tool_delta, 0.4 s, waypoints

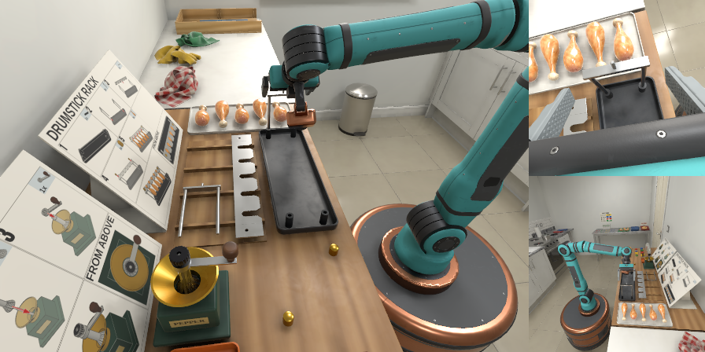R 63 356 766, -9 69 72, 99 0 12, 109. Camera 1394, 1 65 76, 100 -1 0

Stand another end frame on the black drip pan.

R436432485501450501500
